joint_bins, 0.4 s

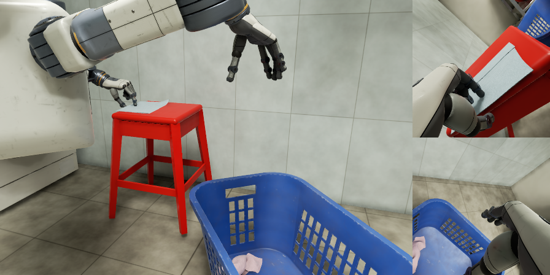R joints 113 53 -90 114 -101 83 -120, 457 -150 631, -1 0 -100, 100 4 -1, 96, tips 15 -12 123, 21 106 124, 4 106 125, -13 107 122, -28 104 102. L joints -19 45 62 78 102 -96 -85, 294 484 455, 41 -18 -89, -64 64 -42, 18, tips 15 -24 124, 15 -69 125, 6 -43 74, -10 -40 66, -21 -39 60. Torso joints 101. Camera 46 -766 715, 41 86 -31, 90 -43 -1

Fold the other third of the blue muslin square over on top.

128 128 128 128 128 128 128 255 128 128 128 128 128 128 128 128 128 128 128 128 128 128 128 125 132 135 122 130 121 126 46 128 128 128 129 127 128 128 128 128 128 128 128 128 128 128 128
